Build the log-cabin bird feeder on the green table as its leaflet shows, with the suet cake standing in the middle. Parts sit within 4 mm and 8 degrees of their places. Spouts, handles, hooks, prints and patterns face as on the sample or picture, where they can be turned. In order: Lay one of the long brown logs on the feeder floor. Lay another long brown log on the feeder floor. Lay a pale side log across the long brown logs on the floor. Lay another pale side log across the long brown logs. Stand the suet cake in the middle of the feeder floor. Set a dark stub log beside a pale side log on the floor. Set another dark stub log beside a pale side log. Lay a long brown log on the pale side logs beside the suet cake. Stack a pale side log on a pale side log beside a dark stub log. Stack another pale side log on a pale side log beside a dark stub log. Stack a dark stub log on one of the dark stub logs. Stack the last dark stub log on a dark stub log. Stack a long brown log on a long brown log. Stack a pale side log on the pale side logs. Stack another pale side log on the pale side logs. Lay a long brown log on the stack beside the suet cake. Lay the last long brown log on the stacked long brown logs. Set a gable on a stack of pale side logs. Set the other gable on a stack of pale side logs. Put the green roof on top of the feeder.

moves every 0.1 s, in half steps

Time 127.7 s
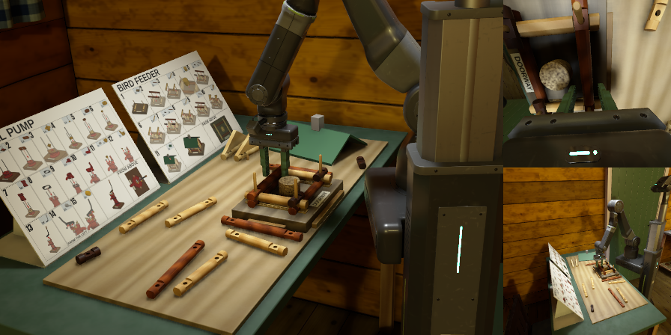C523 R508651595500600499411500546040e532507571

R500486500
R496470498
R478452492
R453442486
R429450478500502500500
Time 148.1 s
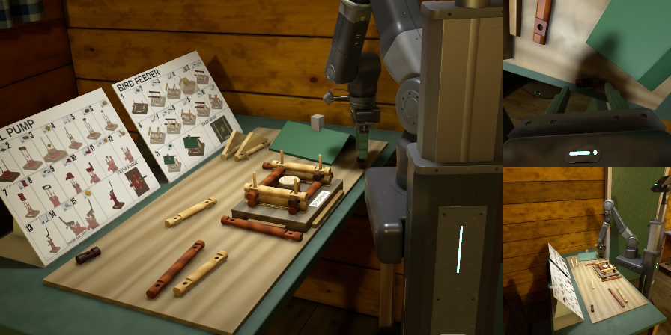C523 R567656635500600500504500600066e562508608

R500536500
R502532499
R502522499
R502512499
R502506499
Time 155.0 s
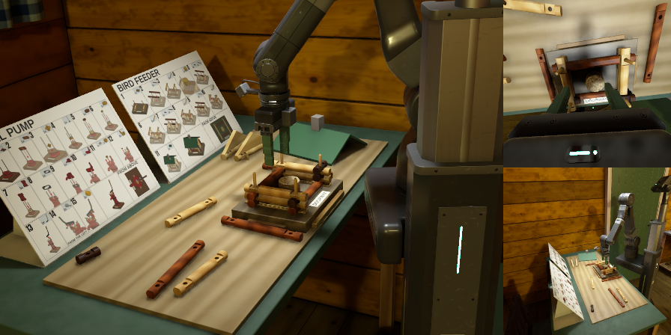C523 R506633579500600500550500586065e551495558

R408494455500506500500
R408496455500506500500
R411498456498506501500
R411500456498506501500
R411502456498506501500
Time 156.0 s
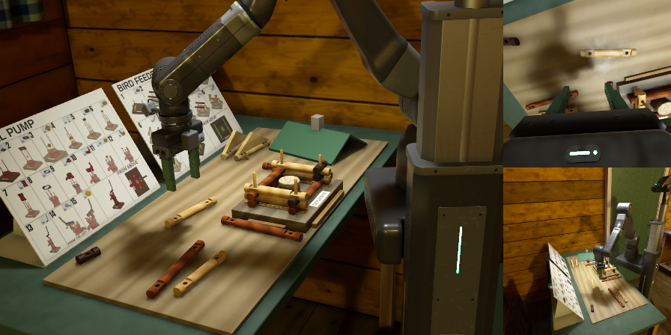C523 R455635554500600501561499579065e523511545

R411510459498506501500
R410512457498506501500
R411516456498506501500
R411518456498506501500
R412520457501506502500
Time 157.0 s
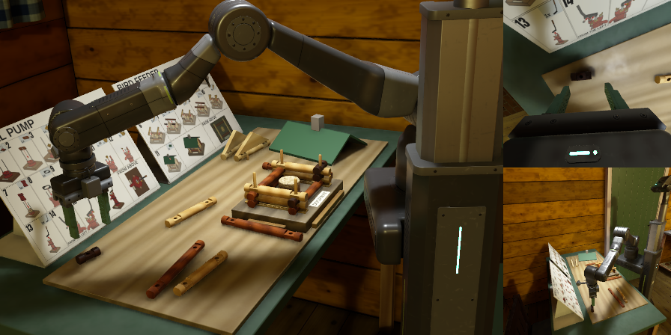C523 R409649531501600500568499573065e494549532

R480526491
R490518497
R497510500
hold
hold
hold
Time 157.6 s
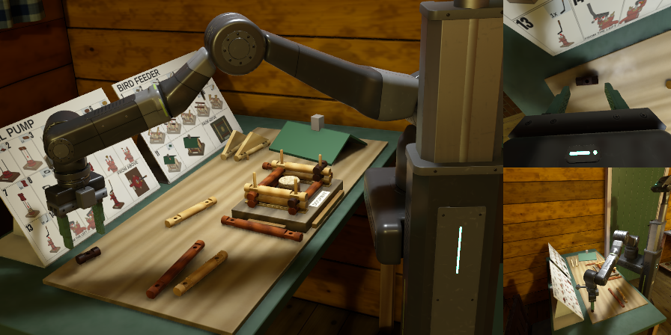C523 R407652530500600500568500573065e492555531

hold
hold
R502498503
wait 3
R503508500
R503520500
R501532502500498500500
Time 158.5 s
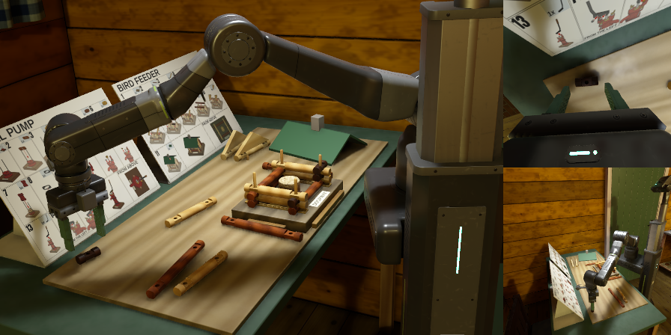C523 R407655530500600500568500573065e491556531

R501536502
R501530502
R501522502
R501512502
R501506502
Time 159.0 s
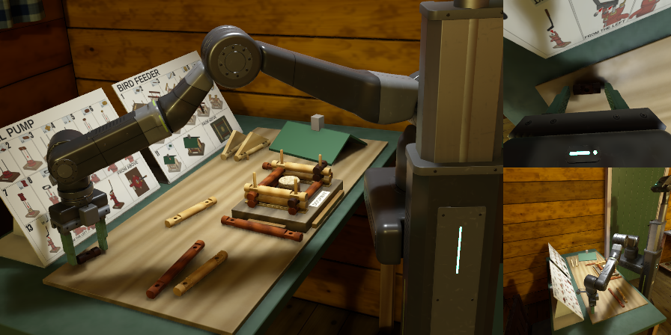C523 R407662530500600500568500574065e490561531

hold
hold
hold
R503498500500500500480
hold
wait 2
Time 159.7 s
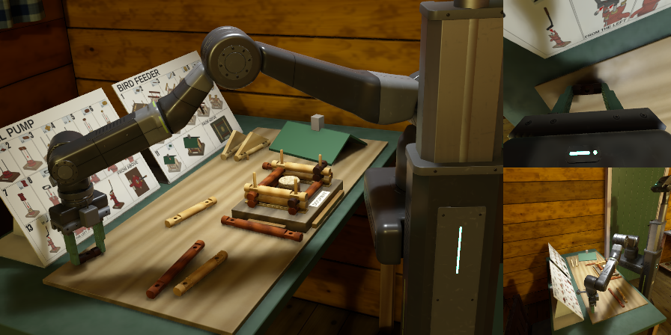C523 R407663530500600500568499574049e489561531

hold
hold
R502490503
R505478503
R522464508
R551454513498498501500
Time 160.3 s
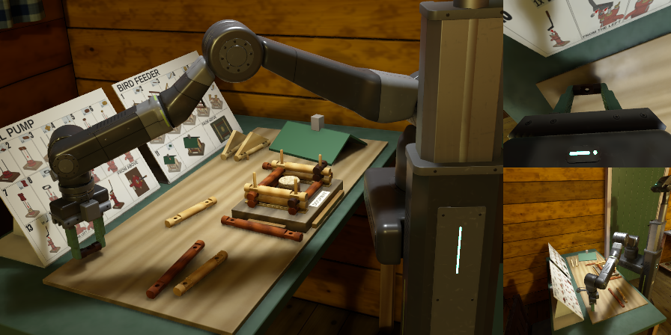C523 R409659531500600500568500574049e491557531

R577452520500496500500
R592456526500494500500
R599462528500494500500
R602466529500492497500
R601468527500492497500
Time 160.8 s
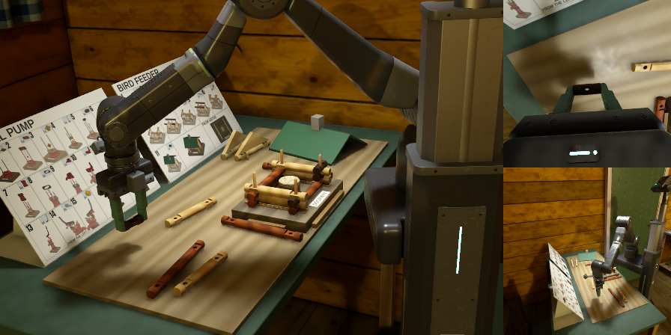C523 R433648538500600500563500577049e506530535

R601468527500492500500
R602470529500492500500
R603472530500492497500
R603474530500492497500
R602474529500492500500
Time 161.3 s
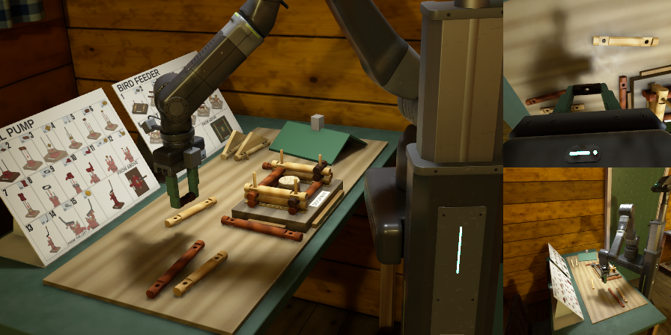C523 R461640545500600500557500582049e523512540

R602476529500492500500
R605476529500494500500
R605478529500494500500
R605480529500492497500
R602482529500492497500
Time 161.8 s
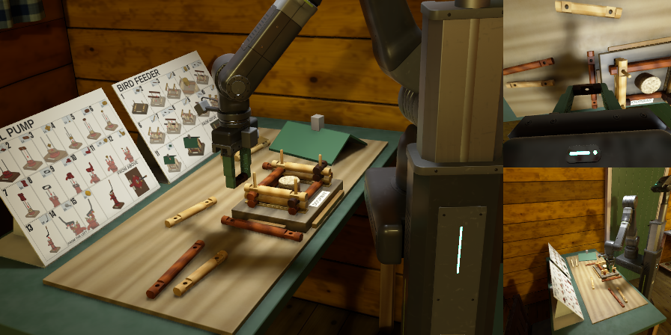C523 R490634553500600500551500586049e542499545

R602486529500492500500
R598490527500492500500
R588494524
R569500519
R547506514
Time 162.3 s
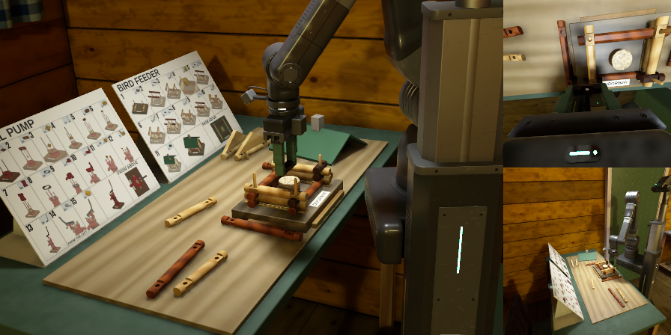C523 R515632559500600500547500589049e559492548

R527510509
R512508503
R506504501
R503502500500498500500
R501500502
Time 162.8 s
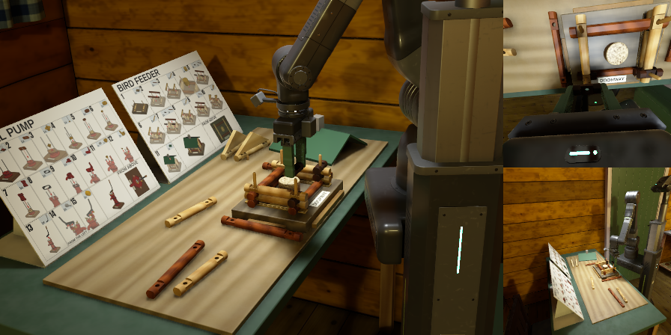C523 R518634560500600500546500589049e559492548

hold
hold
R500506500
R500512500
R503516500
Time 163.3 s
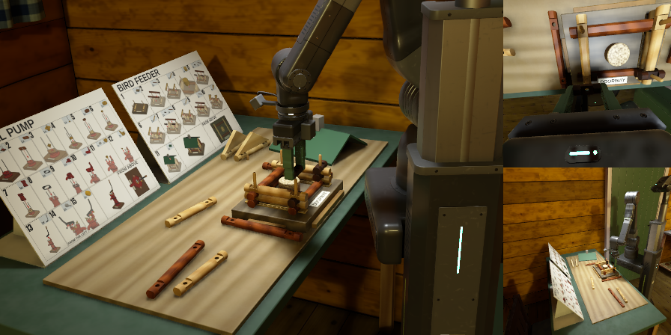C523 R518635560500600500546500589049e557493548

R503518500
R501520502
R503524500
R501530502
R501532502
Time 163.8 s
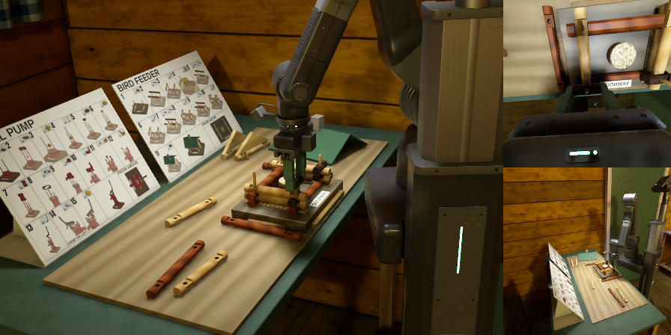C523 R518643560500600500546500589049e548496547

R501526502
R503520500
R503512500
R503506500
hold
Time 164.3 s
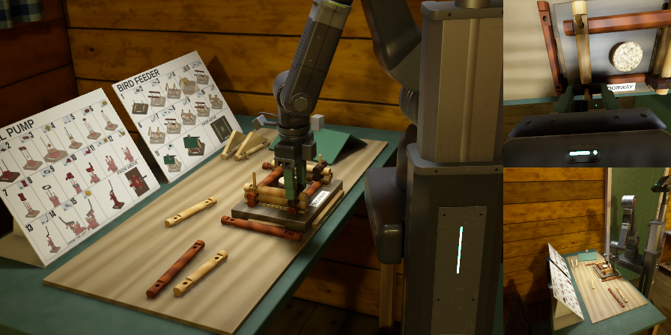C523 R518647560500600500546500589049e541499547

R501500502
hold
hold
R501500502500500500512
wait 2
R503500500
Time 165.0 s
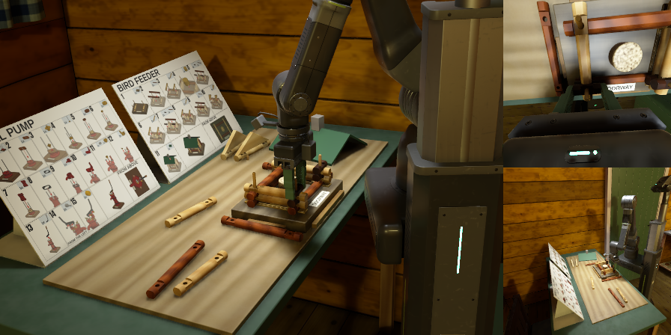C523 R518647560500600500546500589053e541499547

hold
hold
R501498502
R501484502
R502466503
R504442515
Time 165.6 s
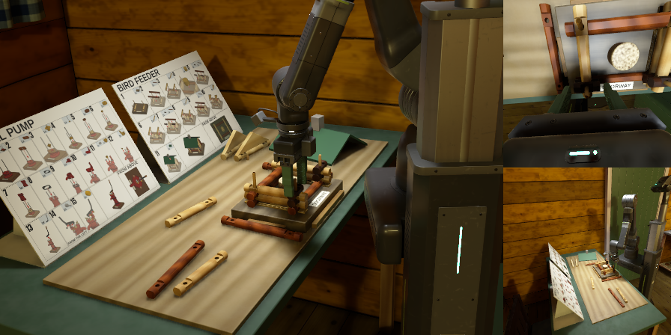C523 R518643560500600500546500589061e546497547

R505426532
R507432561
R509448585500502500500
R510470599
R511490607
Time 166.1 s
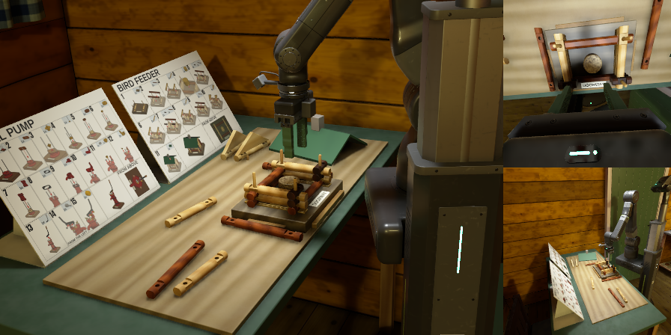C523 R520627578500600499547501588061e564491556

R510508609
R512520608
R511530604503502500500
R510538602
R510548599
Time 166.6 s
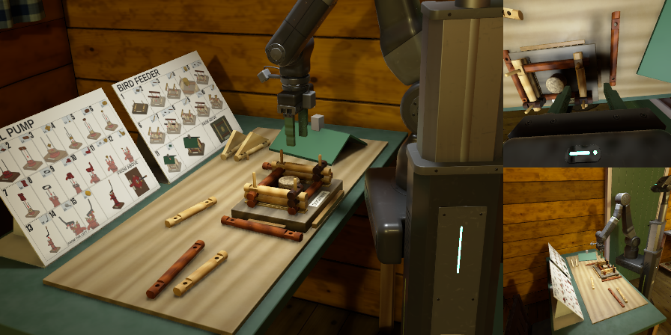C523 R522633607500600500547500588061e555496571

R510556592
R510560577500502500500
R508562558
R506552536
R504538517503500500500
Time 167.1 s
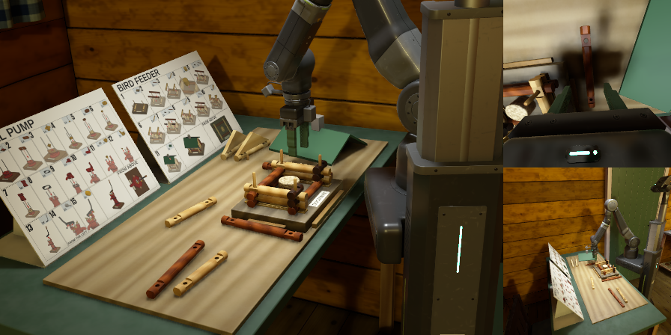C523 R524648626500600499548501588061e543506590

R502524506
R501514502
hold
hold
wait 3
R500500497
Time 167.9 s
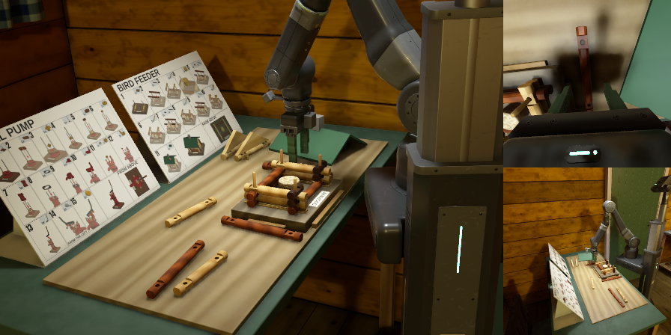C523 R524652627500600500548500588061e540509593

hold
R500500497
hold
hold
R502498499500500500479
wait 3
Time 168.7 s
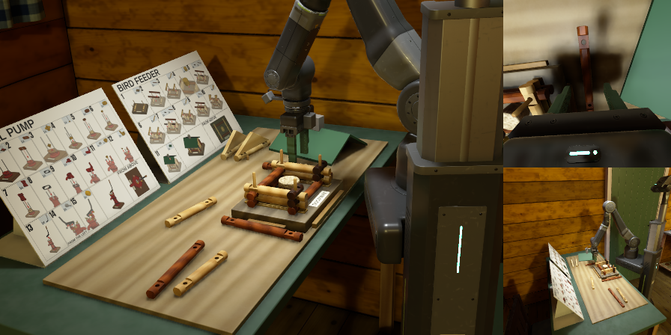C523 R524652626500600500548500588061e540509592

hold
hold
R502502499
R502510499
R502520499
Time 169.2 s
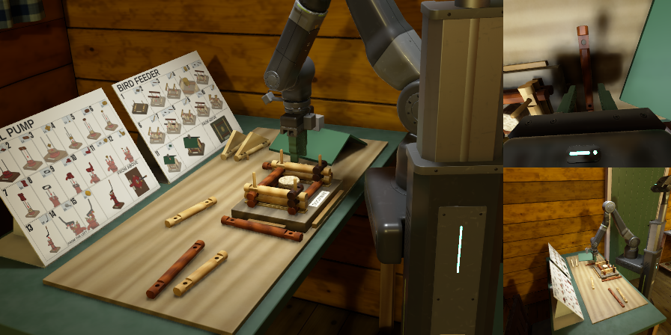C523 R524653626500600500548500588040e539510593

R503530500
R503536500
R502532499
R502524499
R502514499
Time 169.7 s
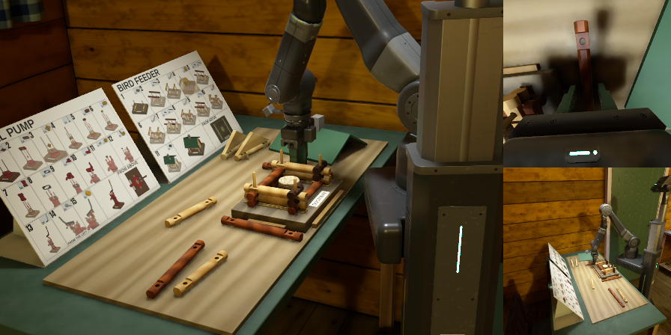C523 R524662626500600500548500588040e534516598

R502506499
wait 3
R502500499500500500476
hold
R500498500
hold
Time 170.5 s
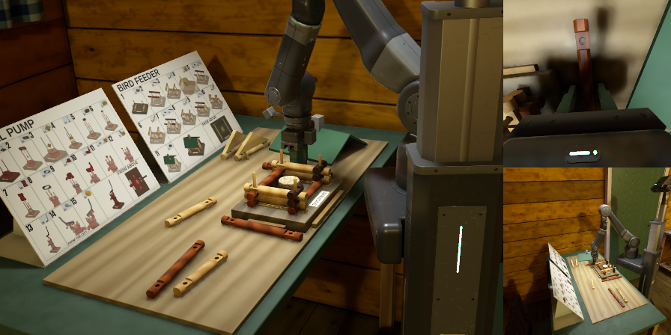C523 R524663626500600500548500588032e533516598

hold
hold
R502490499
R502476499500500500496
R500458497500492500500
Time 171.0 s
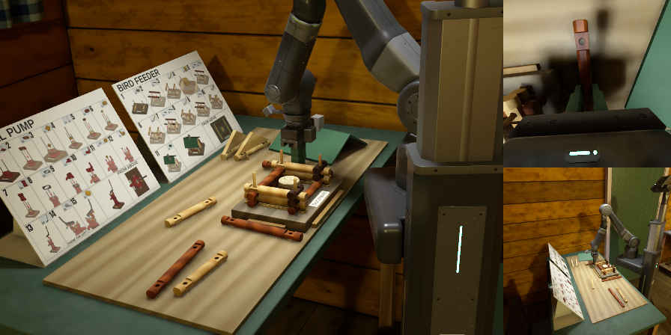C523 R524660626500600500548500588019e535515597

R499442493500482500500
R497440490500472500500
R496446488500466500500
R493454485500464500500
R493456482500462500500
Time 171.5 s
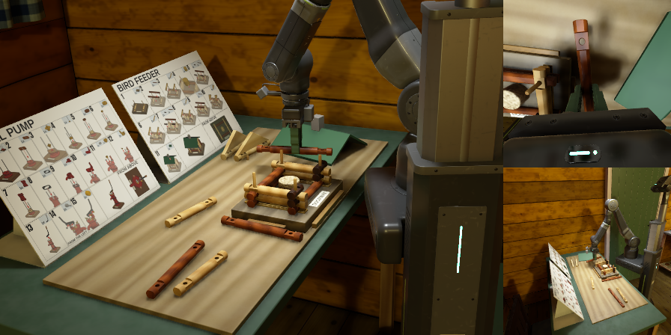C523 R523646623500600500523500597019e544505587

R491458479500462500500
R490460477500462500500
R488462476500462500500
R488464472500462500500
R486466470500464500500
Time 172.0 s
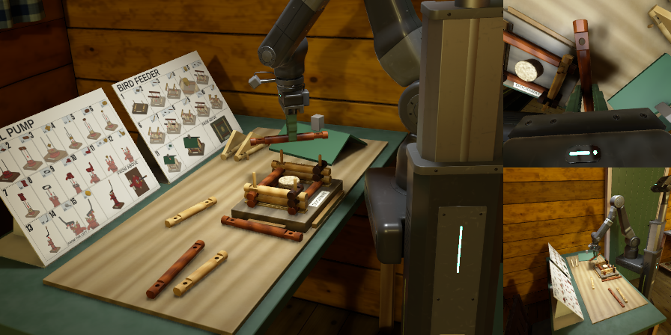C523 R519635617500600500486500599019e550499577

R485468468498464501500
R484470467498462501500
R484472464500462500500
R483476462500462500500
R483478462500462500500
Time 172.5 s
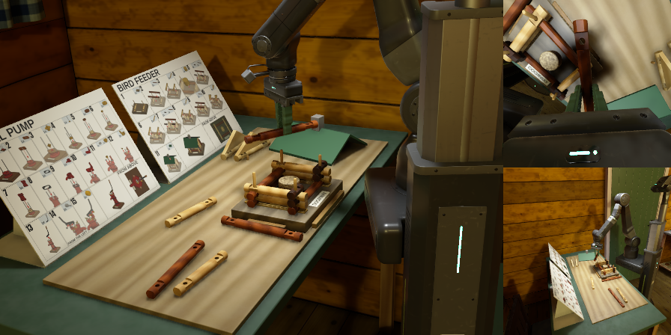C523 R514627608500600500452500588019e555495569

R482484461500464500500
R480488459498464501500
R480492459498462501500
R480498459500462500500
R482510461500464500500
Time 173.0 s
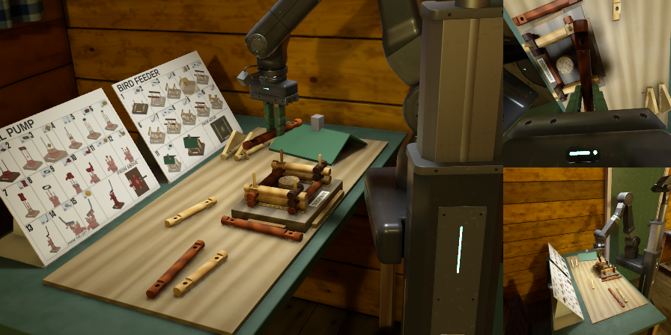C523 R509625596500600500424500565019e556494563

R483522462498464501500
R486530470498470501500
R492532483500484500500
R497528492500492500500
R500518497
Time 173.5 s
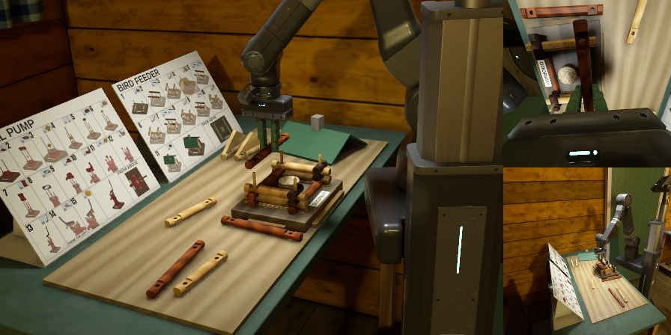C523 R505632590500600500411500546019e548497562

R502510499
R503502500
hold
hold
hold
hold
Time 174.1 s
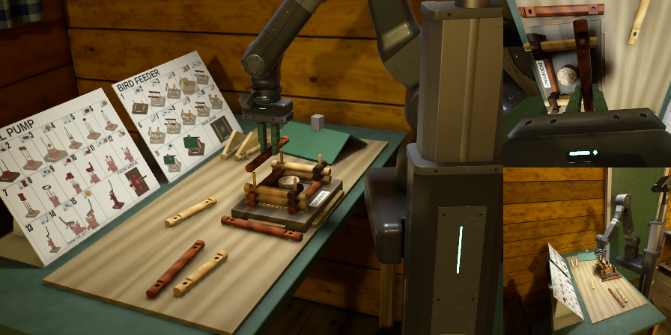C523 R505634590500600500411500546019e547497562

R500506500
R500512500500502500500
R501516502
R501518502
R503520500
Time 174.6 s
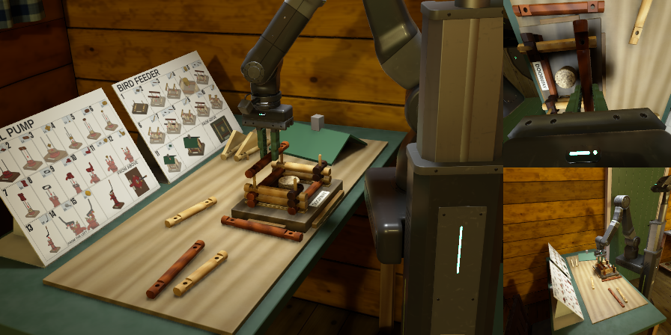C523 R505638590500600500412500547019e544499563

R502522499
R502528499
R503532500
R503528500
R502520499
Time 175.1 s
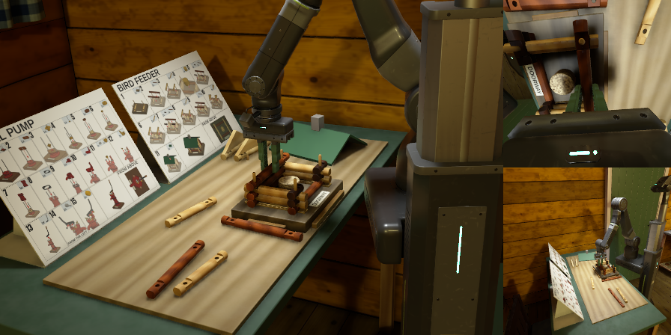C523 R505645590500600500411500546019e537503565

R502512499
R503506500
hold
hold
R502502499500500500521
hold
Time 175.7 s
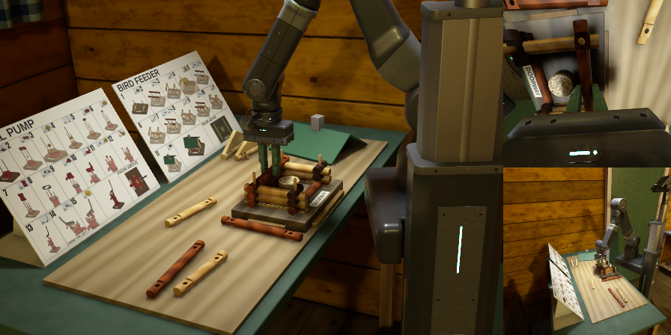C523 R505647590500600500411500546019e535504566

hold
hold
R501496502
R501482502
R497468500
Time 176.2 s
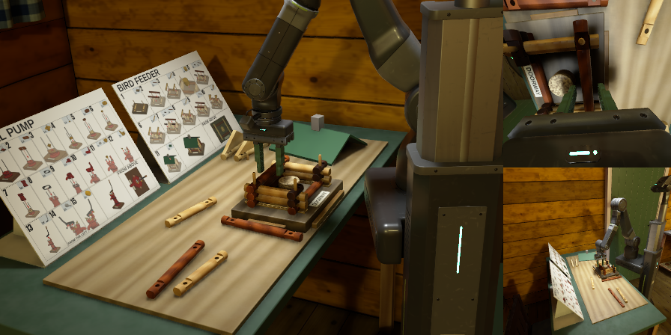C523 R505645590500600500411500546040e536503565

R475452492500504500500
R448446483500508500500
R423464474500510500500
R408490468500514500500
R400510467500514500500
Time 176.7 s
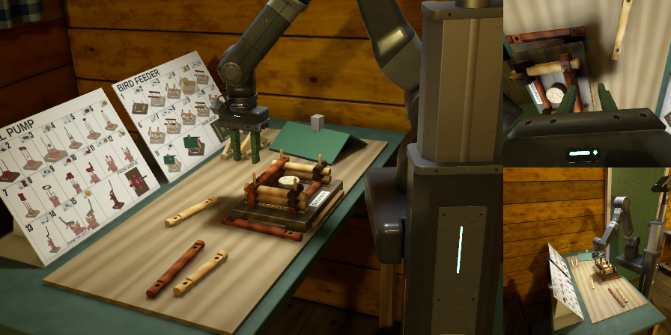C523 R488636584500600500416500554040e537502560

R401522466500514500500
R405532468498514501500
R409538470500514503500
R422542475500512503500
R440542479498510501500
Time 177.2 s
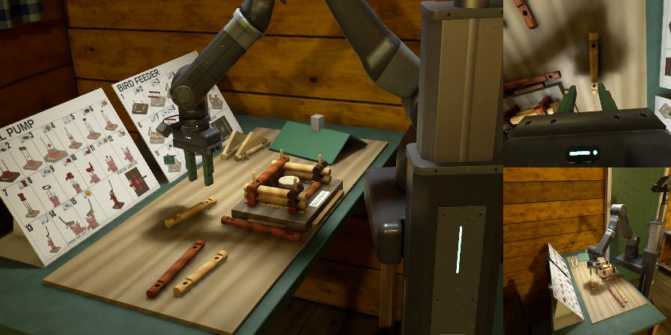C523 R462645576500600500423500564040e518515556

R462536487
R479528493
R490518497501500502500
R497510500
hold
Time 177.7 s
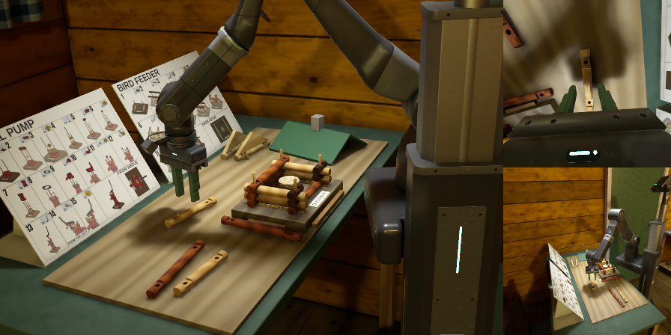C523 R456652573500600500425500566040e511521555

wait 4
R502498503
hold
hold
R503500500
hold
hold
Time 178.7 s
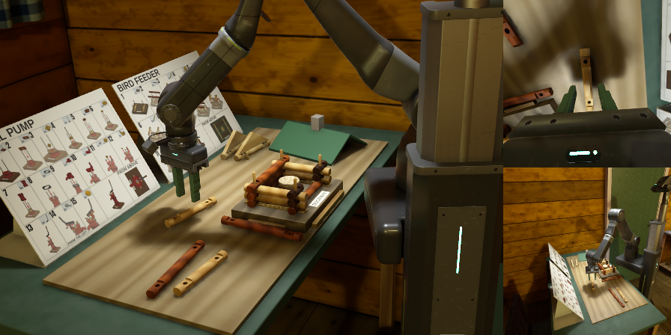C523 R456652574500600500425500566040e511521555

R501510502
R501522502
R501532502
R501534502
R501530502
